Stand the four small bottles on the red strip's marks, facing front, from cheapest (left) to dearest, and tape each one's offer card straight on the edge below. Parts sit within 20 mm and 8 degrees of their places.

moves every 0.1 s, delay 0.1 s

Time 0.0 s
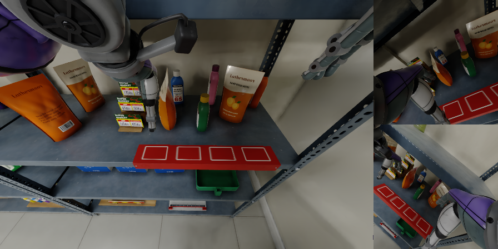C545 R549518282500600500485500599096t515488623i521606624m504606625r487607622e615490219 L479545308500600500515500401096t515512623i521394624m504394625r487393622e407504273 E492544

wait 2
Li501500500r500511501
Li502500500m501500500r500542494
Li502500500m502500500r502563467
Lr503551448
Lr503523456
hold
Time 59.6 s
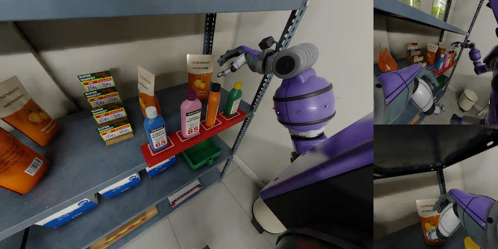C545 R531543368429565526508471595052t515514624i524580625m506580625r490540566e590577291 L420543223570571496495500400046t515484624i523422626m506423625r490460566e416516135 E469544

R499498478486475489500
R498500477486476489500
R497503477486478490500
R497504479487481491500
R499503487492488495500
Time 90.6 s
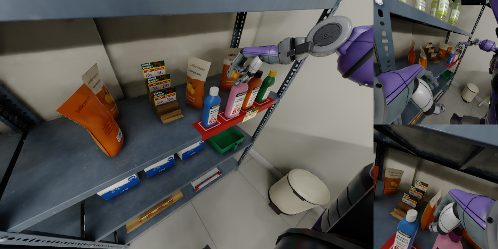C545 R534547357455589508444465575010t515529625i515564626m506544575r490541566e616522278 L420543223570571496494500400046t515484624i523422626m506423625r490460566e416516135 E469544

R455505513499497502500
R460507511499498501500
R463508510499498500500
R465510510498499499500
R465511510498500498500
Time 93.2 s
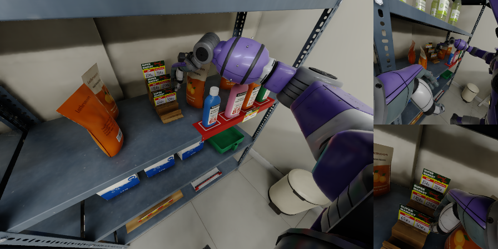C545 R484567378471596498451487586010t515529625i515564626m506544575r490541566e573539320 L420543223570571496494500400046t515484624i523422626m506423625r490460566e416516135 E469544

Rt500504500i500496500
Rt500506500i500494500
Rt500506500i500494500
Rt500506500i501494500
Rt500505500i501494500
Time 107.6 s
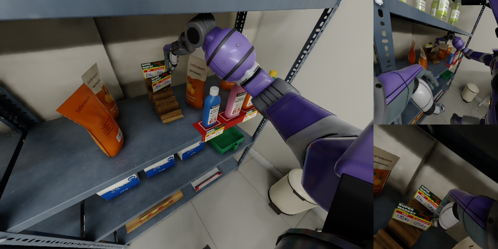C545 R479552386480595523440470574000t515541623i516553625m507544567r490541560e560548323 L420543223570571496494500400046t515484624i523422626m506423625r490460566e416516135 E469544

R505498497499498504500
R510496496497496508500
R515494493496493512500
R519493490496492515500
R526491486496491518500
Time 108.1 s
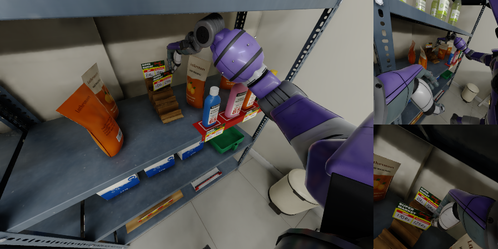C545 R483550383466593517438465571000t515541623i516553625m507544567r490541560e570550319 L420543223570571496494500400046t515484624i523422626m506423625r490460566e416516135 E469544

R532488482496490521500
R539485478497490522500t502504499i501496498
R546483475498491522500i501495498m500500499r500501499
R550482476498493518500t502505499i501494498m500500498r500501498
R550483480498496513500t501506498i501493498m500500497
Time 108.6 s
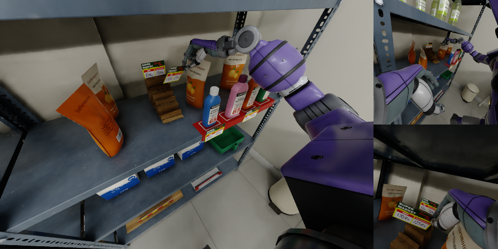C545 R502542372433574504444446563000t515541623i517553625m507544567r490542559e595551304 L420543223571571496495500400046t515484624i523422626m506423625r490460566e416516135 E469544

R549487483499497509500r500501498
R551491484499498506500m500501498
R554495484499500503500m500501498r499501498
R556498483499502502500
R556502482499504500500
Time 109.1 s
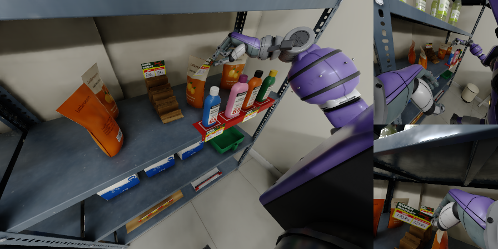C545 R528535363424565502450440563000t515541623i517552625m507545563r490543556e603560290 L420543223570571496495500400046t515484624i523422626m506423625r490460566e416516135 E469544

R556505482500505499500
R555508484500505498500
R553511486500506498500
R550515490499507497500
R548519494499509496500
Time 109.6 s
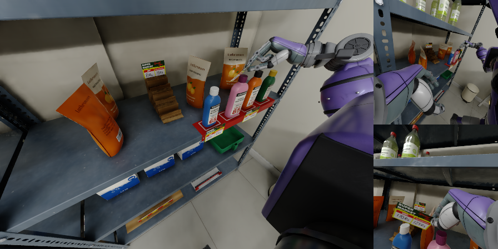C545 R557538356425566511456440567000t515541623i517552625m507545563r489543556e604570279 L420543223570571496495500400046t515484624i523422626m506423625r490460566e416516135 E469544

R547523500500510496500
R546527505500510495500
R546531509500512495500
R544533512501513494500
R542535514501513494500e500504490
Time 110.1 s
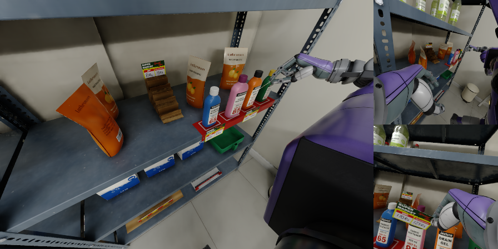C545 R581552358434571525466442574000t515541623i517552625m507545563r489543556e603574272 L420543223570571496494500400046t515484624i523422626m506423625r490460566e416516135 E469544

R541536516501513494500
R539536517501513494500
R538538518501514493500
R537538518501514493500
R536537517502514493500
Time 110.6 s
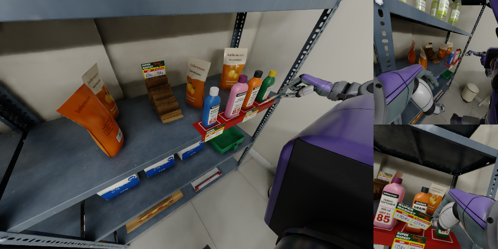C545 R603572368450577540478444580000t515541623i517552625m507545563r489543556e602576271 L420543223570571496494500400046t515484624i523422626m506423625r490460566e416516135 E469544

R535536517502514493500
R534536516502514493500
R530534515501513493500
R526530513501512494500
R518519509501509496500
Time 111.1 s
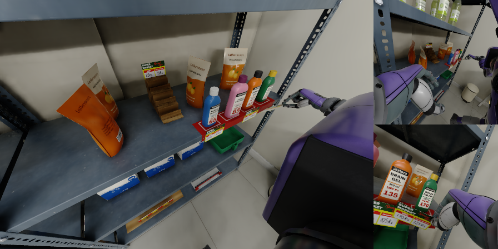C545 R621590377469580552490443582000t515541623i517552625m507545563r489543556e599578274 L420543223570571496494500400046t515484624i523422626m506423625r490460566e416516135 E469544

R507508503
Rt502505499i501495498
Rt502502500i500498499m500500501r501499501
R500500501m500499503r501499502
Rr500499503
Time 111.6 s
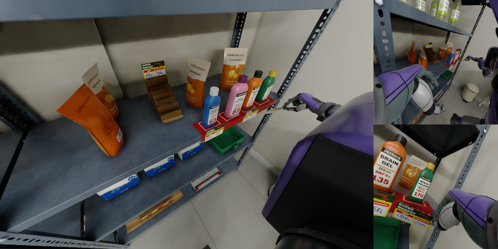C545 R624594378474580554494443582000t515541624i517553625m507545563r490543556e599579274 L420543223570571496494500400046t515484624i523422626m506423625r490460566e416516135 E469544

Rm500499503r500499503
hold
hold
hold
R497500506500500499500
R494500512
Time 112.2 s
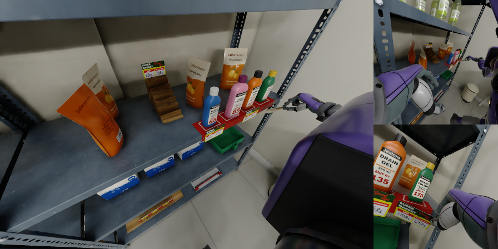C545 R624594379474580554494443582000t516541624i517553625m507544567r490542560e599579275 L420543223570571496494500400046t515484624i523422626m506423625r490460566e416516135 E469544

R493500515
R493500514
R493500512499499499500
R493499512
R494500511
